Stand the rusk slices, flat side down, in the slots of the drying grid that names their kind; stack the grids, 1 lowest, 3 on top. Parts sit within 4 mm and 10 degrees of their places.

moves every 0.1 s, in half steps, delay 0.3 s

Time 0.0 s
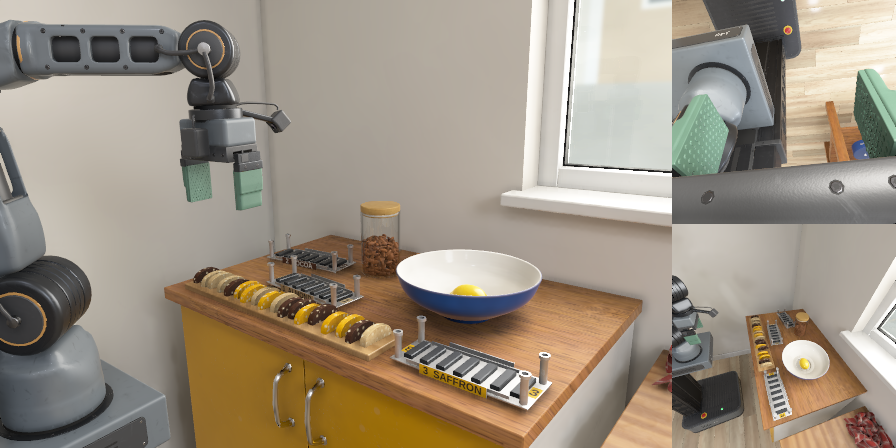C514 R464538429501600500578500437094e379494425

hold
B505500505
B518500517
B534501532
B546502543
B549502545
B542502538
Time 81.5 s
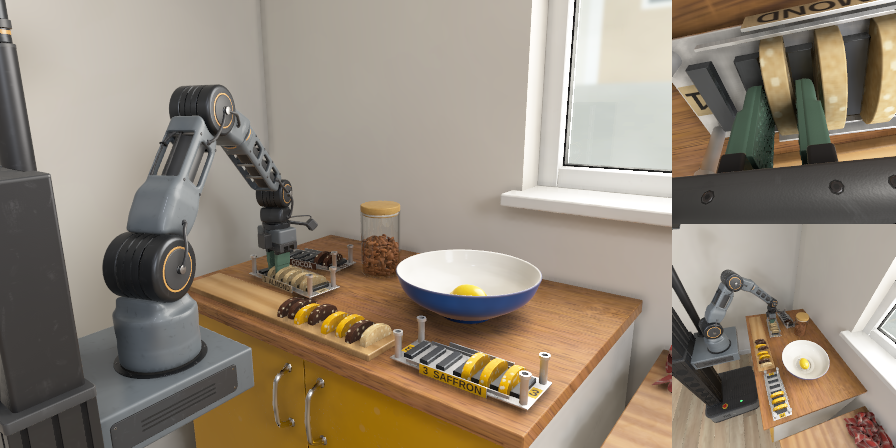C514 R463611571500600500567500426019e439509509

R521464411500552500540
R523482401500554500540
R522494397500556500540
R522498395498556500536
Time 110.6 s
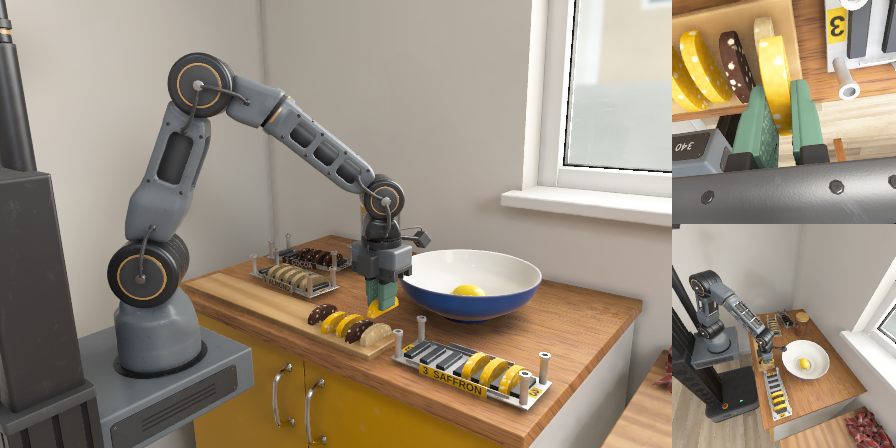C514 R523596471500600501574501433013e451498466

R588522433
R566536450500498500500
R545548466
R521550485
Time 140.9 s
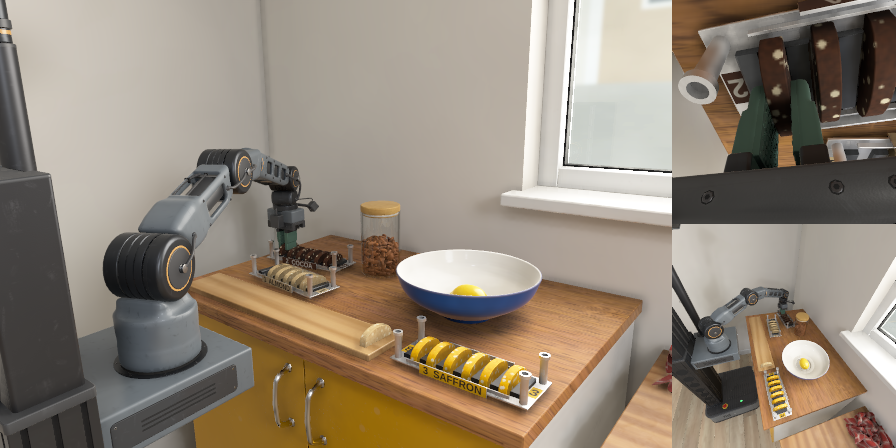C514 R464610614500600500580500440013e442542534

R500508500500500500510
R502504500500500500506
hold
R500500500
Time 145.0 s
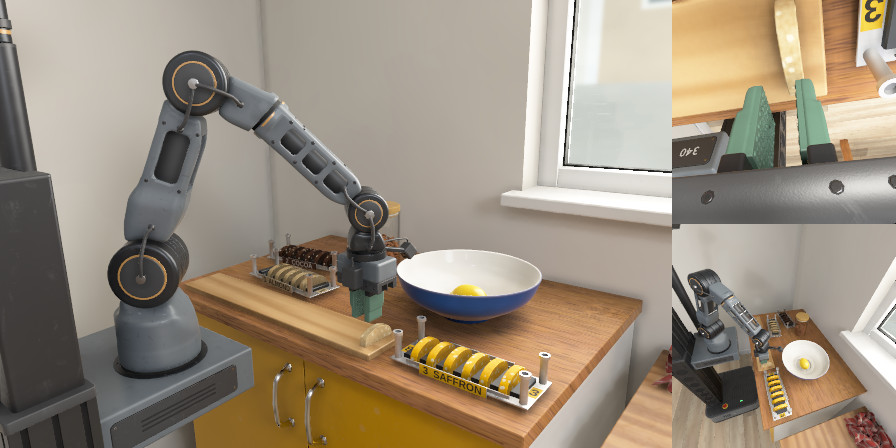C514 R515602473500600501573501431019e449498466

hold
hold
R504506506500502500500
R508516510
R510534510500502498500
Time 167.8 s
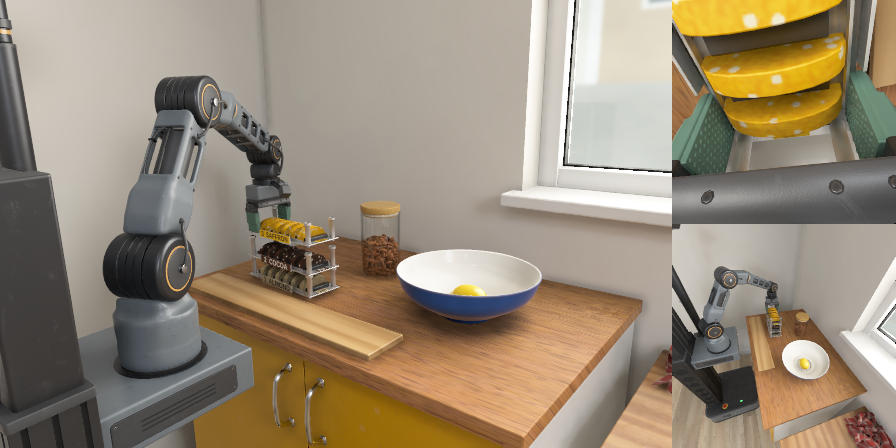C514 R458586579501600499427500431082e435505504

R500502500
hold
hold
R500504498500500500510
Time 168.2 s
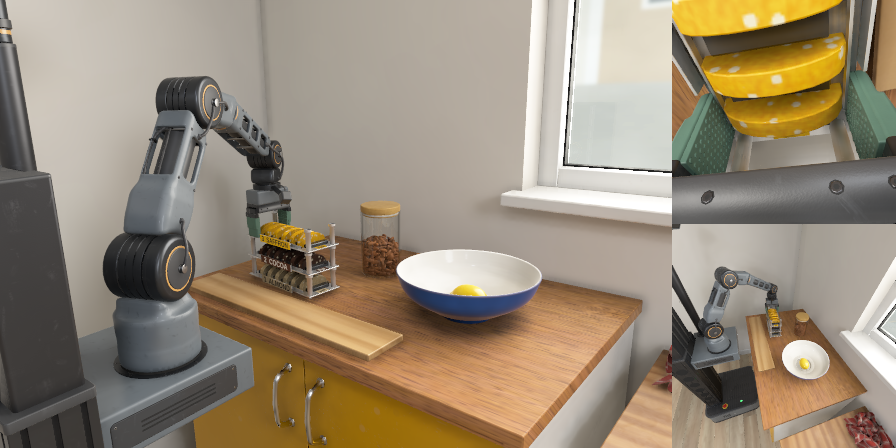C514 R458589579501600500427501431082e435505504

R500504498500500500508
hold
hold
R500504500498500498500
hold
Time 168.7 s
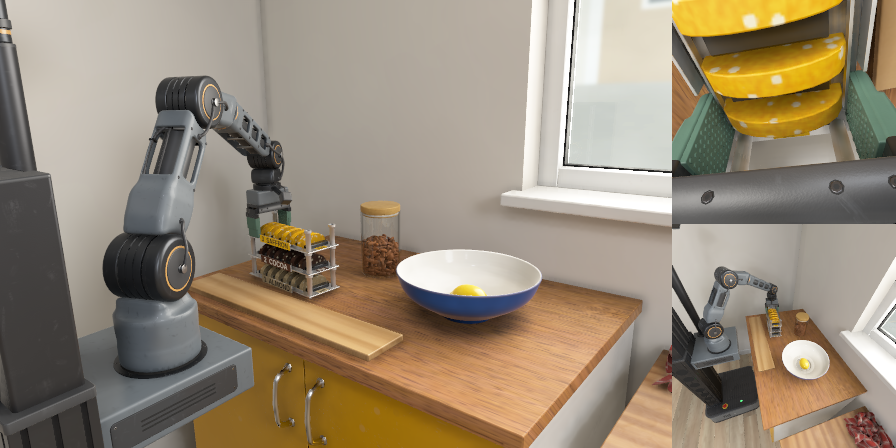C514 R458589579500600500427501431083e435505504

R500490500
R500468500
R500438500
R500416500
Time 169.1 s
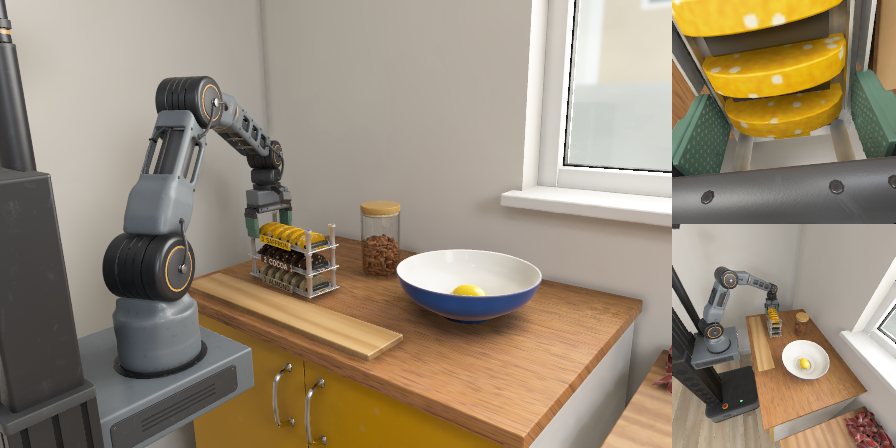C514 R458589579501600500427500431090e435505504

R494406498500500500503
R484406497
R466424493
R450454490
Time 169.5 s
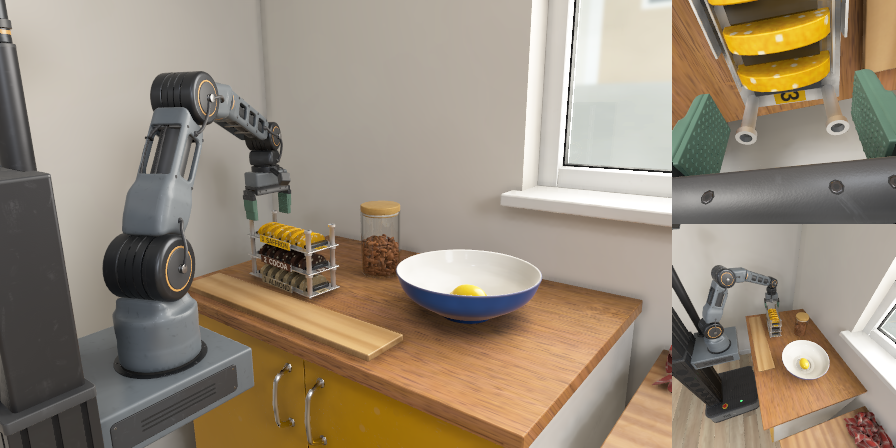C514 R458575579501600500427501431090e434503501

R446482490
R456494492
R474500495
hold
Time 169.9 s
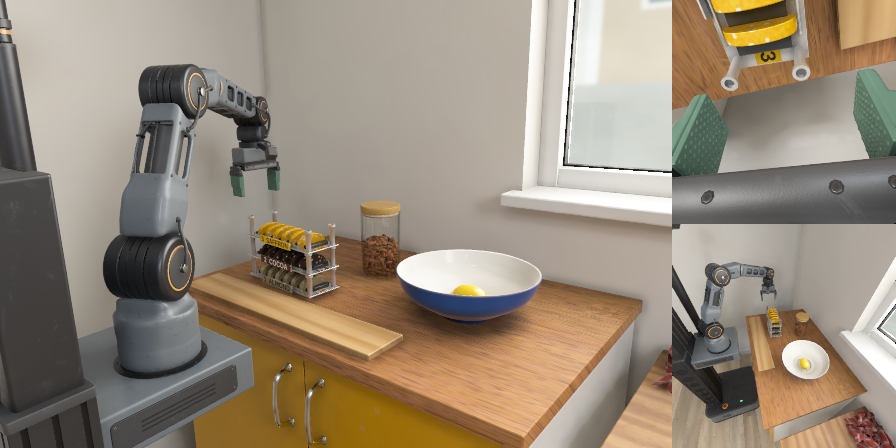C514 R450562577501600500427501431093e430500496

hold
hold
hold
hold
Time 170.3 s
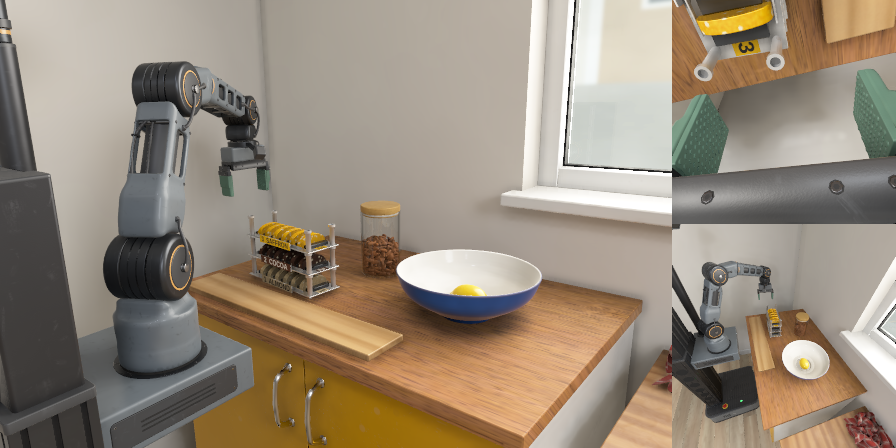C514 R445562576501600500427501431093e428499494

hold
hold
hold
hold
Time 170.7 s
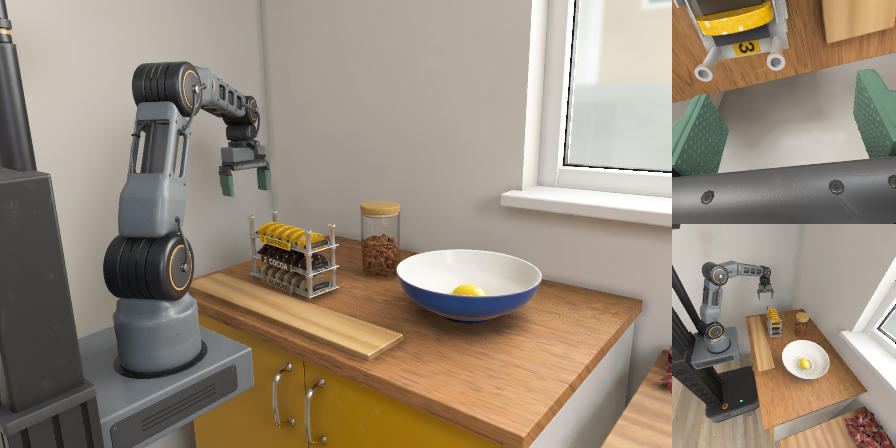C514 R445562576501600500427501431093e428499494

hold
hold
hold
hold
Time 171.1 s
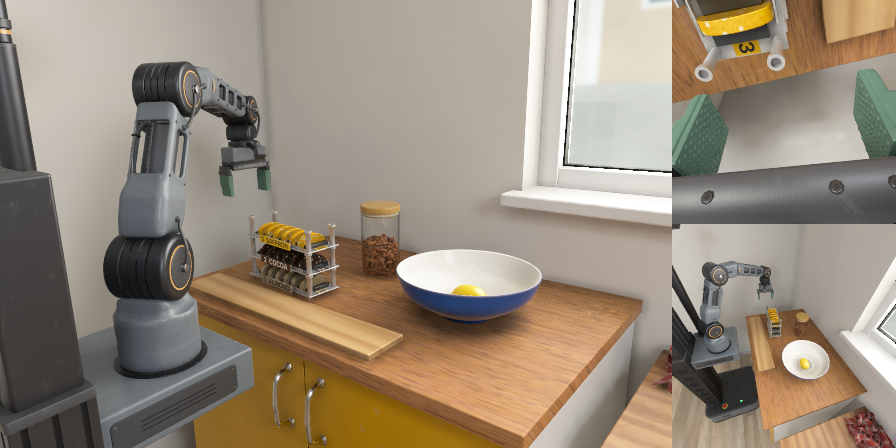C514 R445562576501600500427501431093e428499494

done
